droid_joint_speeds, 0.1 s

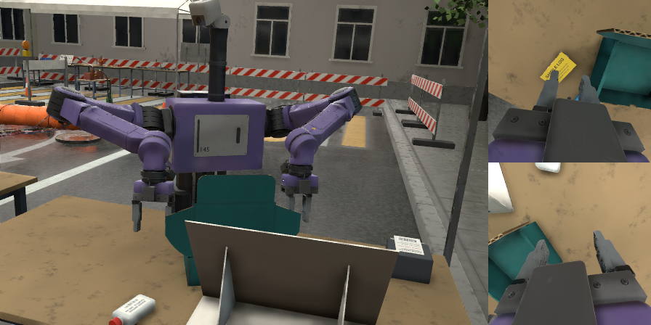R joints 131 64 44 118 -64 -84 101, 477 -296 924, 16 -5 -99, -47 -88 -3, 76. L joints 118 30 59 99 -52 -79 74, 528 105 937, 13 -3 -99, -17 -99 0, 36. Torso joints 715. Base. Camera 1536 -476 1388, -90 36 -25, 36 93 6

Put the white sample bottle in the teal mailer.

[0.12, 0.19, -0.12, -0.38, 0.36, -0.34, 0.07, 0.20, 0.05, 0.20, -0.03, -0.15, 0.39, -0.44, -0.21, 0.62, 0.011, 0.000, 0.000, 0.00]
